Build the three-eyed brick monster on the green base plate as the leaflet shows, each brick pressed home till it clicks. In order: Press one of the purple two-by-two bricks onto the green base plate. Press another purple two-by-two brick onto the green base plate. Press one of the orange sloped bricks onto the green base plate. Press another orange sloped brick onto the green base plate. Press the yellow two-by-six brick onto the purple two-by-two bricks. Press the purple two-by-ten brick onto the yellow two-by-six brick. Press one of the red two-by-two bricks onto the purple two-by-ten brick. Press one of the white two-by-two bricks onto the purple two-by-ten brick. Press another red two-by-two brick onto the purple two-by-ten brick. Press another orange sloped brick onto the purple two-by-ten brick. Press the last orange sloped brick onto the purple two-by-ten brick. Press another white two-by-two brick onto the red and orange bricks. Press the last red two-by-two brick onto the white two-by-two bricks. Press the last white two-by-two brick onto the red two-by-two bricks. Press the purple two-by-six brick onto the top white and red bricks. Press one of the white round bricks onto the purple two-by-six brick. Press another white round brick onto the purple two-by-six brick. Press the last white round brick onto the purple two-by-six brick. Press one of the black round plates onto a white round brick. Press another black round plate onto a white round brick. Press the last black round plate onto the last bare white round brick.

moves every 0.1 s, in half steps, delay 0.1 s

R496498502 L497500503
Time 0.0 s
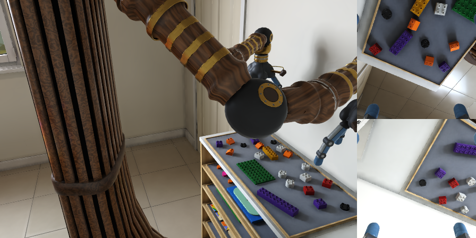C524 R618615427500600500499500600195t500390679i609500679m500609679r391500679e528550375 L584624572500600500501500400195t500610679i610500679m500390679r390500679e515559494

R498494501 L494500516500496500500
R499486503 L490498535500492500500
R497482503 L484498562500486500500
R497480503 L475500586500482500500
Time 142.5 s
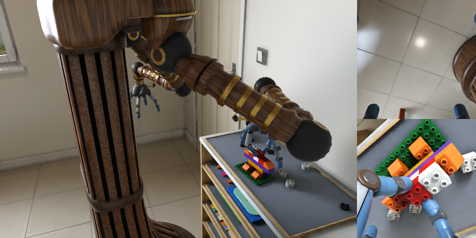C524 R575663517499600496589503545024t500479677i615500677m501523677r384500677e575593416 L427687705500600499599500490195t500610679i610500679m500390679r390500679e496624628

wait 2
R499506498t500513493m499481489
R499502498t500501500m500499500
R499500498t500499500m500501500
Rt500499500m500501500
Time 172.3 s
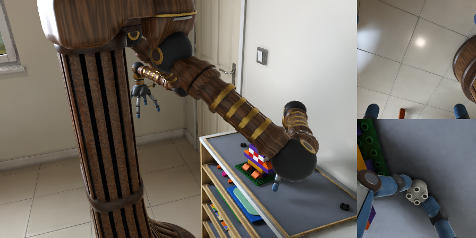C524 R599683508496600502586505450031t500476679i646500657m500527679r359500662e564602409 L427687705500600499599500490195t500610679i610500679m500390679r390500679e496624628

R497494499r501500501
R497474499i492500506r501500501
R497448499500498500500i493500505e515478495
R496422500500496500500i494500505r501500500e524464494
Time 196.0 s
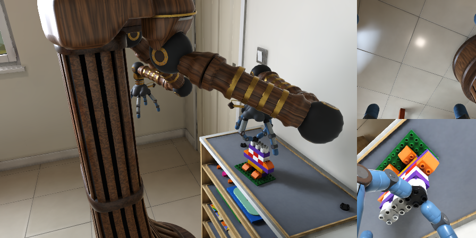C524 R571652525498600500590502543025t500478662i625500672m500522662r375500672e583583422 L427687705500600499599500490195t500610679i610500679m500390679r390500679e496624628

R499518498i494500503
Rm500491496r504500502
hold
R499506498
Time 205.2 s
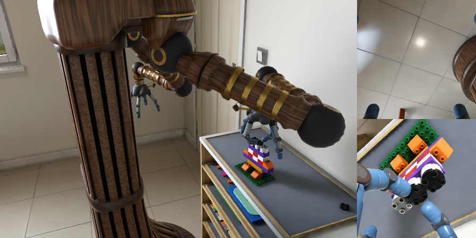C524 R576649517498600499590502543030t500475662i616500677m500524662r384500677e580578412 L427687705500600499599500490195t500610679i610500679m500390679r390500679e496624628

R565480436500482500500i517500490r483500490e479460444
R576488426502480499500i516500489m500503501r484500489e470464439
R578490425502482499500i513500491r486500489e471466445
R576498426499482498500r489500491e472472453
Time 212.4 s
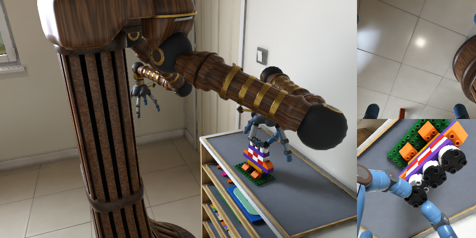C524 R578650510499600500590501543025t500478663i627500671m500522662r373500671e576578406 L427687705500600499599500490195t500610679i610500679m500390679r390500679e496624628

R498502501
R499502498
hold
R497502499
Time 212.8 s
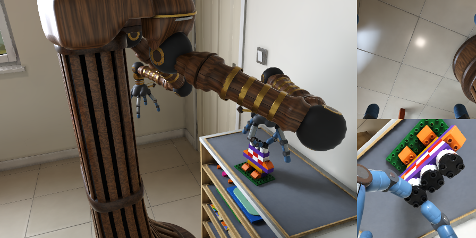C524 R578651511497600500590502543025t500478663i627500672m500522662r373500671e576579406 L427687705500600499599500490195t500610679i610500679m500390679r390500679e496624628

R497504499
hold
hold
R499502498t500503499m499496498
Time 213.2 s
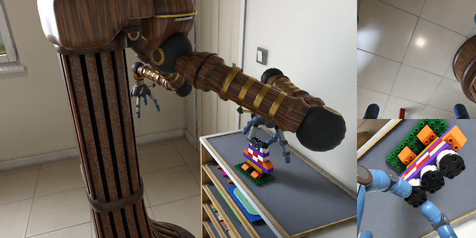C524 R578651511497600500590502543025t500478663i627500672m500522662r373500671e576579406 L427687705500600499599500490195t500610679i610500679m500390679r390500679e496624628

Rt500505497i499500500m499492495r502500502
R499506498t500506496i497500502m499491494r506500503
R499512498i495500503r508500504
R499516498i494500503m499491495
R499516498i496500502r505500502
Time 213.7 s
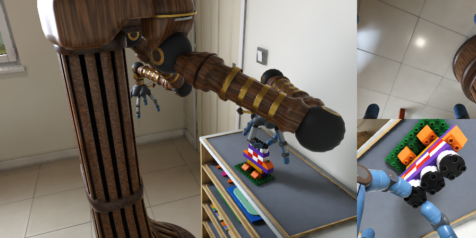C524 R578653511498600500590502543025t500478662i623500674m500523661r380500675e576580406 L427687705500600499599500490195t500610679i610500679m500390679r390500679e496624628

R499514498i497500501r504500502
Rt500506498i496500502
R499506498m501491496
R499498498
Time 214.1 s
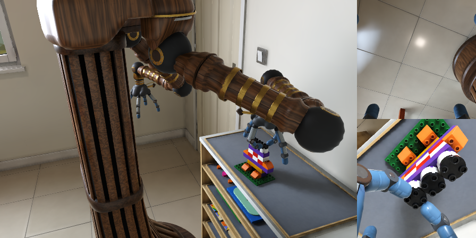C524 R578653511498600500590502543026t500478661i619500676m499523661r384500677e576580406 L427687705500600499599500490195t500610679i610500679m500390679r390500679e496624628

Rt500507497i497500501
hold
hold
hold
R497500499t500503498m500495497
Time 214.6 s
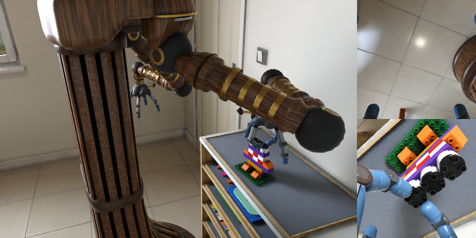C524 R578652511498600500590502543025t500478663i615500677m500523662r384500677e576580406 L427687705500600499599500490195t500610679i610500679m500390679r390500679e496624628

R499498498t500499500m500499500
Rm500501500
R497494499t500498500m500502500
R497478499t500497500m500503500
R494456501t500492500i514500493m500508500r486500493
R476440506t500492500i517500491m500508500r483500491e518470511
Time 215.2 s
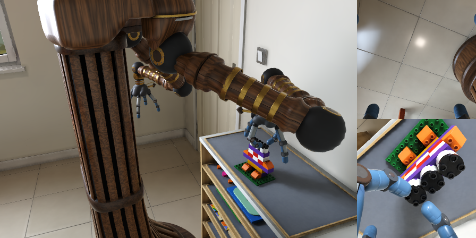C524 R578649511497600500590502543030t500475663i615500677m500524662r384500677e577578406 L427687705500600499599500490195t500610679i610500679m500390679r390500679e496624628

R456430513499500498500i520500488m500507501r483500490
R445428518i516500489r484500489
R442432522499500498500i514500489r486500490
R444438521i510500492r490500492
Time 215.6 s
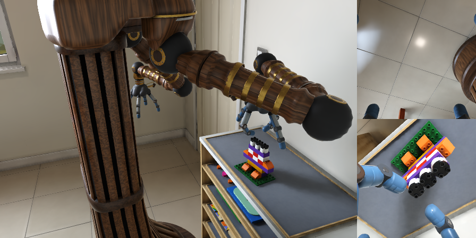C524 R570636513499600500590501543044t500468663i636500666m500532663r365500666e581573410 L427687705500600499599500490195t500610679i610500679m500390679r390500679e496624628

R448444517500500500500r495500495e533450540
R459458512500500500500r498500498e532428532
R471474509i501500499r497500497e521450523
R482488504r497500497e508486514
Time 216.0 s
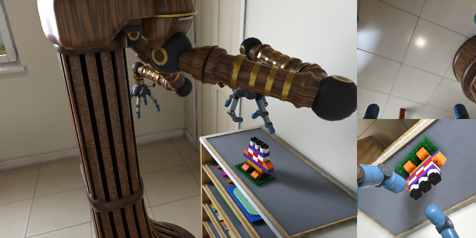C524 R559623518501600500590499543045t500468663i645500658m500532663r359500662e589561419 L427687705500600499599500490195t500610679i610500679m500390679r390500679e496624628

Rr495500496
Rr497500497
hold
Rr495500496
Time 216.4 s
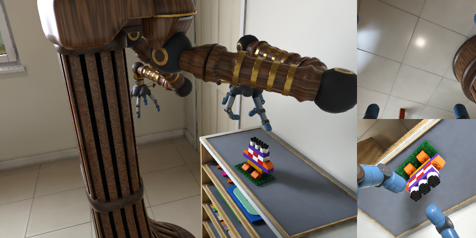C524 R557622518500600500590500543045t500468663i646500658m500532663r358500661e589561419 L427687705500600499599500490195t500610679i610500679m500390679r390500679e496624628

Rr495500496
hold
R499498498r497500497
hold
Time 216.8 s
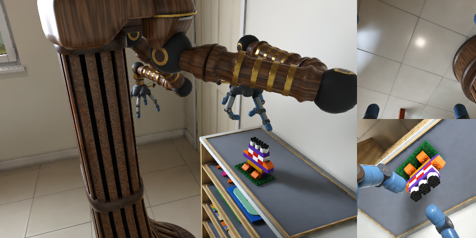C524 R557622518500600500590500543045t500468663i646500658m500532663r355500659e589561419 L427687705500600499599500490195t500610679i610500679m500390679r390500679e496624628

hold
hold
hold
hold
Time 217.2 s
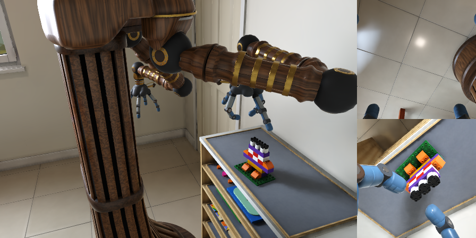C524 R557622518500600500590500543045t500468663i646500658m500532663r354500658e589561419 L427687705500600499599500490195t500610679i610500679m500390679r390500679e496624628

hold
hold
hold
hold
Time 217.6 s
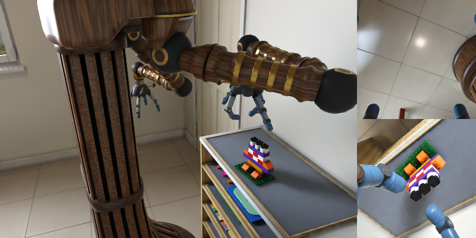C524 R557622518500600500590500543045t500468663i646500658m500532663r354500658e589561419 L427687705500600499599500490195t500610679i610500679m500390679r390500679e496624628

done
